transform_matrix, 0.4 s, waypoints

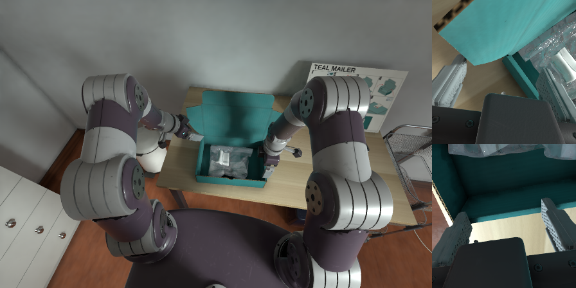R 407 -129 828, 0 0 -100, 100 8 0, 94. L 492 196 880, 47 -40 -79, -65 -76 0, 94. Base. Camera 8 14 1538, 54 9 -83, 17 -99 0
right matrix: -0.076 0.997 0.002 0.407 0.997 0.076 -0.002 -0.129 -0.002 0.002 -1.000 0.828; gripper: 0.094
left matrix: 0.597 -0.650 0.469 0.492 -0.511 -0.760 -0.402 0.196 0.618 0.001 -0.786 0.880; gripper: 0.094
base: 0.000 0.000 0.000

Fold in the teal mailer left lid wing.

right matrix: -0.075 0.997 0.009 0.407 0.997 0.075 0.000 -0.129 0.000 0.009 -1.000 0.816
left matrix: 0.598 -0.650 0.468 0.494 -0.512 -0.760 -0.402 0.195 0.617 0.001 -0.787 0.880
